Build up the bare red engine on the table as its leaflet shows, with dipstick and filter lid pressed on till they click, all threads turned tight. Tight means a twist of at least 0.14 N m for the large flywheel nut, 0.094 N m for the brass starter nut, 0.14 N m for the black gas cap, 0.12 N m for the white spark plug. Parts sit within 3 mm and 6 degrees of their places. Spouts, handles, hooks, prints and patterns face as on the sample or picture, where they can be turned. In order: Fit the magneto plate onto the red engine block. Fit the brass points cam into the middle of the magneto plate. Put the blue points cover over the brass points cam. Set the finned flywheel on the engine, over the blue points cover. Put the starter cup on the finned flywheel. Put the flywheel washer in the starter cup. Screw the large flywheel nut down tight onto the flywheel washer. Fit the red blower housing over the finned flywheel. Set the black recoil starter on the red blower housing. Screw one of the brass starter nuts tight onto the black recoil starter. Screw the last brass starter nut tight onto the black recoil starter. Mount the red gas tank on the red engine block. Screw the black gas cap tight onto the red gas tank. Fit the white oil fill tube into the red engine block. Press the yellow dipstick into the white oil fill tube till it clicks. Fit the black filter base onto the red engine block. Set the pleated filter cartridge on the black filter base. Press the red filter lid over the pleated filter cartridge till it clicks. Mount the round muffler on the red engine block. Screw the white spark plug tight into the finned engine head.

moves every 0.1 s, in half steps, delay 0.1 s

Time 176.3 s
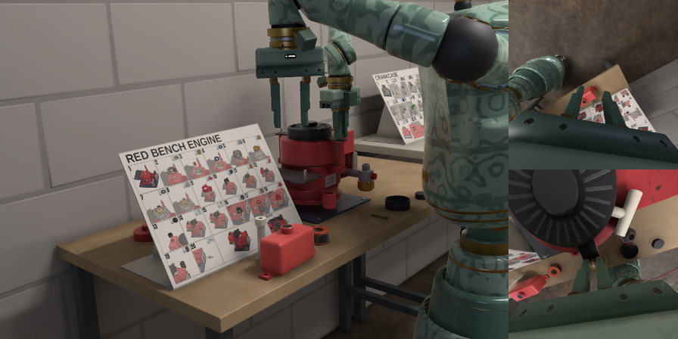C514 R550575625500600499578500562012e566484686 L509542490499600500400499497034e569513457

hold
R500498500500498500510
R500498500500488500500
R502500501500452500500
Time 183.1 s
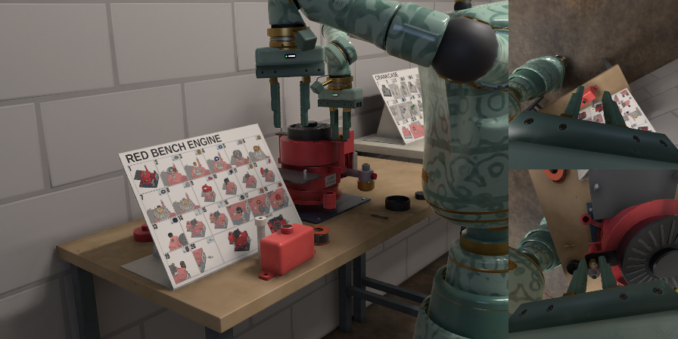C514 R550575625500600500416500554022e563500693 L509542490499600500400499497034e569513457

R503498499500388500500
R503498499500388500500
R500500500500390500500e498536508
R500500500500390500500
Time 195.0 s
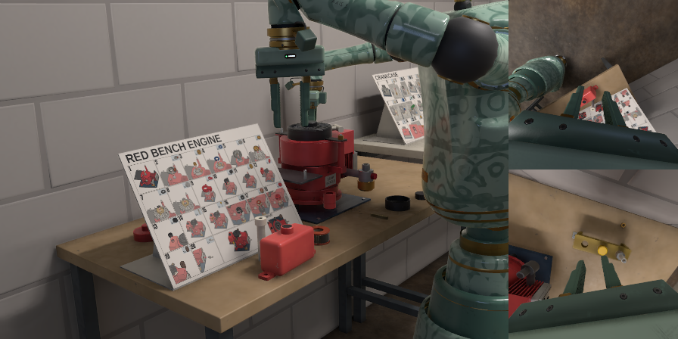C514 R540587732494600499531502595030e614522721 L509542490499600500400499497034e569513457

R492576594503572502500e441502491
R493590577504570500500
R499600555504564500500
R499588534505554503500
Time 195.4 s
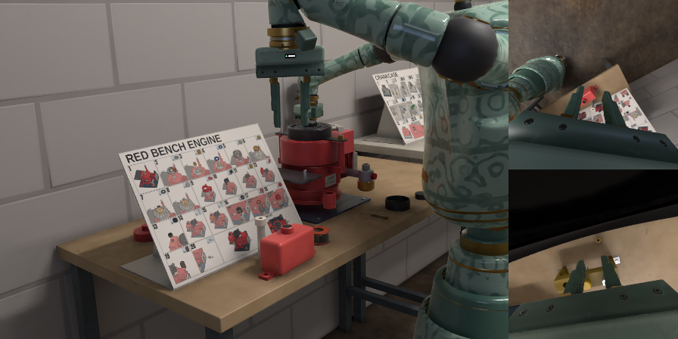C514 R539603752495600502575502566030e602523719 L509542490499600500400499497034e569513457

R500568516503540502500
R500542504502524501500
R500518500
R501504498502502501500
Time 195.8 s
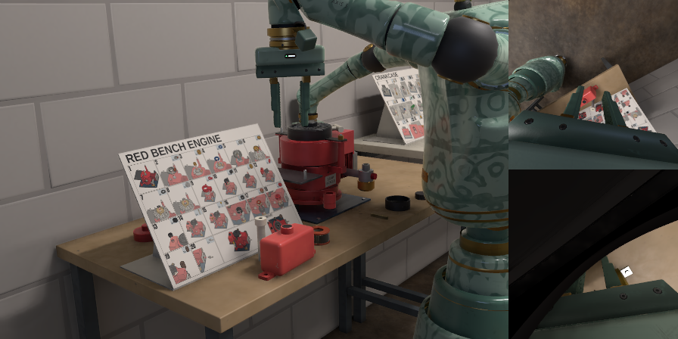C514 R538618757496600505592502539030e593530716 L509542490499600500400499497034e569513457

hold
hold
R500518500503498499500
R500536500
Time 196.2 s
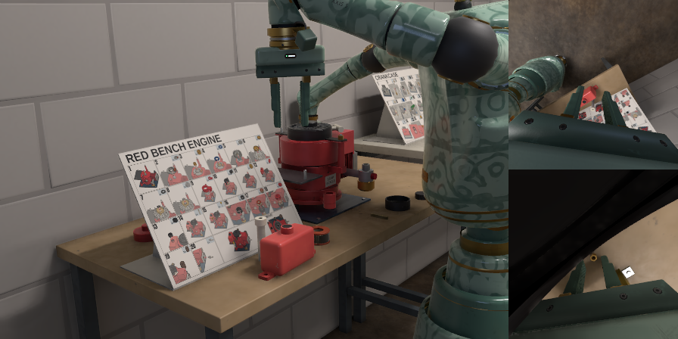C514 R538619756495600505592502539030e593530717 L509542490499600500400499497034e569513457

R500536500
R502526501
R500514500
R500504500500500500470
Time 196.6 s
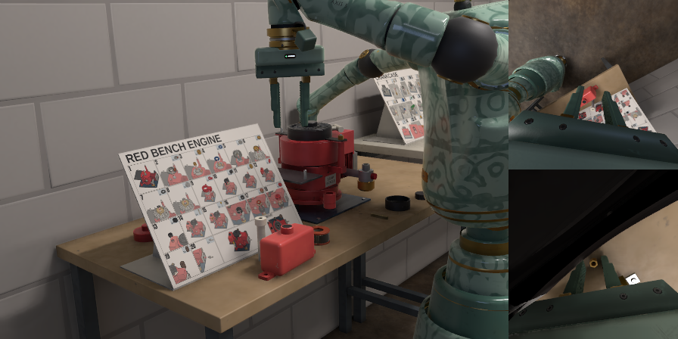C514 R538626756496600506592501539030e590534715 L509542490499600500400499497034e569513457

hold
hold
hold
R500496500
R500482500
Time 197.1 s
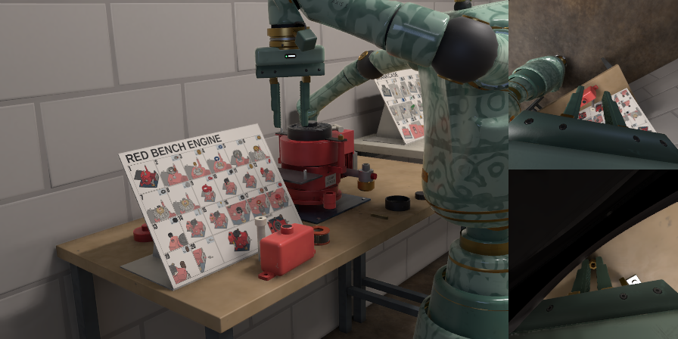C514 R538626756496600506592501539012e589535714 L509542490499600500400499497034e569513457

R500466500500496500500
R501452498500474500500
R499442497500450500500
R498440492500438500500
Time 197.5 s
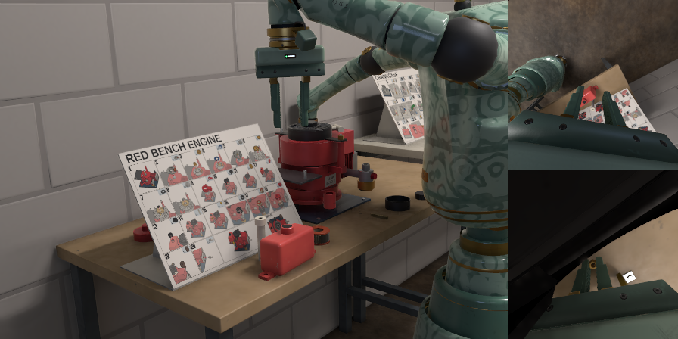C514 R538620756495600506588501547012e593531716 L509542490499600500400499497034e569513457

R497442482500432500500
R492448470500430500500
R488456461500430500500
R488462454500430500500
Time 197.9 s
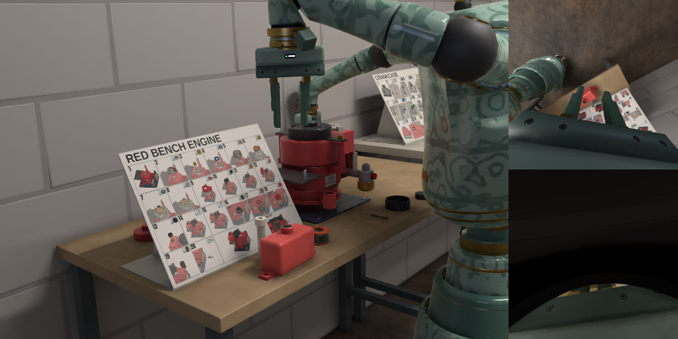C514 R537607753492600504555501584012e601526719 L509542490499600500400499497034e569513457

R487468451498430499500
R484470447498430499500
R485472445500430500500
R485474445500430500500
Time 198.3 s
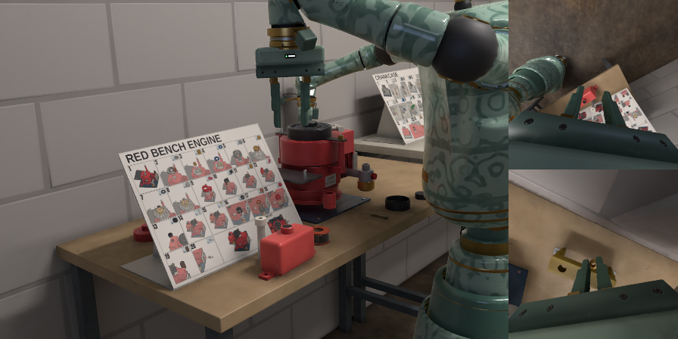C514 R534600742491600500505500600012e605524720 L509542490499600500400499497034e569513457

R485476445500430500500
R485476445498430499500
R485476445498430499500e489488498
R486476444500430500500
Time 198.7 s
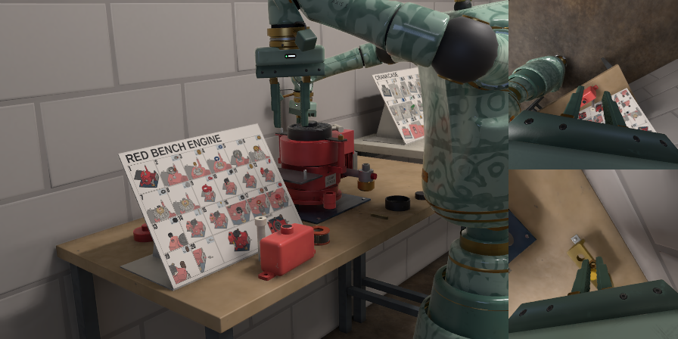C514 R531594730492600496453499588012e605523720 L509542490499600500400499497034e569513457

R486474444500430500500
R487476446500430500500
R487476446500430500500
R485476445500430500500
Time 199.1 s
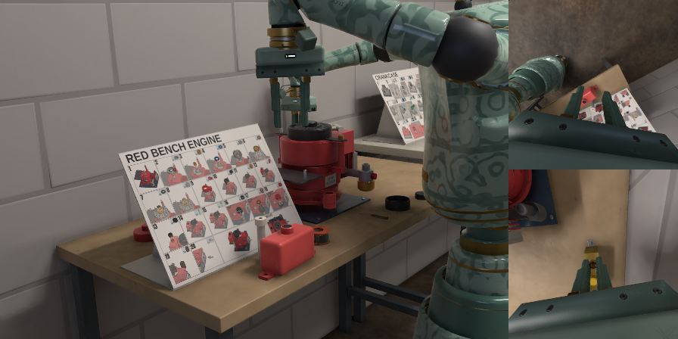C514 R528589718494600493414498552012e602522720 L509542490499600500400499497034e569513457

R485476445500430500500
R485476445500430500500
R487476446498430499500
R487476446498430499500e467486490
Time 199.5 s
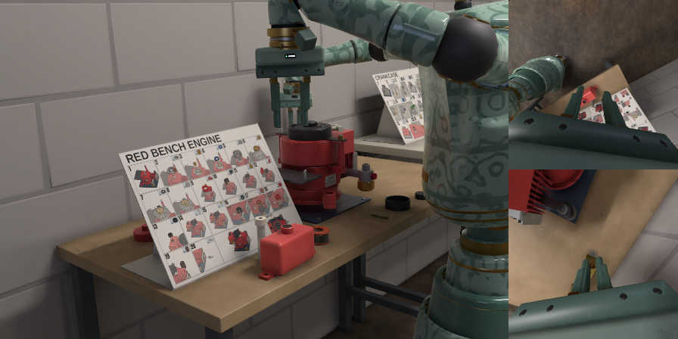C514 R525584706498600492400498501012e597521718 L509542490499600500400499497034e569513457

R487476446500430500500
R486474448502430501500
R486474448500430500500
R486476448500430500500
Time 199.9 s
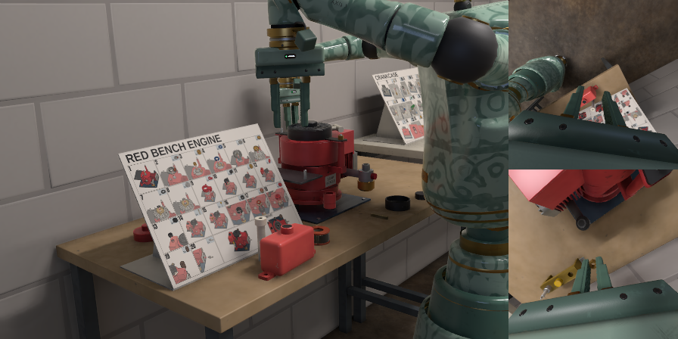C514 R522579695502600493414498450012e591518716 L509542490499600500400499497034e569513457

R487476446500430500500
R486476448500430500500
R486476448498430499500
R486476448498430499500
